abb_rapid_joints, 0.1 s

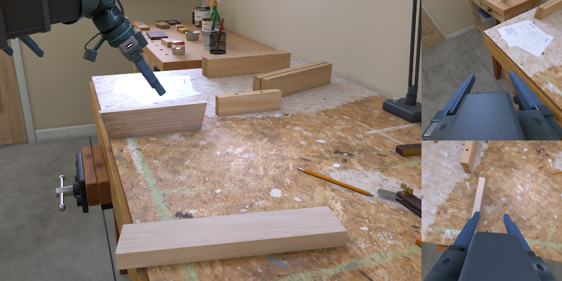R joints -9 91 78 -25 -70 54, 709 -165 1023, 40 -34 -85, -66 -75 0, 56. L joints 3 17 45 -15 -42 20, 687 245 1072, 73 21 -65, 28 -96 -1, 80. Torso joints 737. Camera -120 -729 1304, 82 41 -39, 45 -89 0
T_ROB_R: MoveAbsJ [-8.7,91.4,78.4,-25.0,-70.0,54.2], vmax, fine, tool0;
T_ROB_R: g_MoveTo 56.0;
T_ROB_L: MoveAbsJ [3.0,16.9,44.9,-15.3,-41.9,19.8], vmax, fine, tool0;
T_ROB_L: g_MoveTo 80.0;
Set_torso [737.1];

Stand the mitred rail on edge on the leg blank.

T_ROB_R: MoveAbsJ [-12.1,108.0,95.2,-29.4,-71.4,61.0], vmax, fine, tool0;
T_ROB_L: MoveAbsJ [3.0,16.8,44.9,-15.2,-41.9,19.7], vmax, fine, tool0;
